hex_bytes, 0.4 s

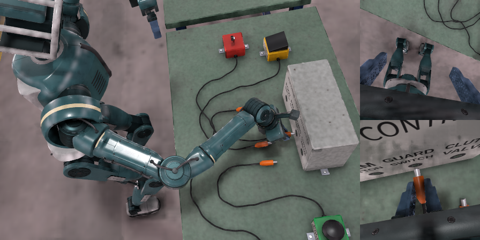R 186 1069 525, 48 88 3, 9 -1 -100, 16. L -195 719 757, 0 100 0, 26 0 -97, 110. Base. Camera 1945, -14 86 49, 99 16 0

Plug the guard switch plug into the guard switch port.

8A18048587F97FE805FF1800800800800800800000800800800
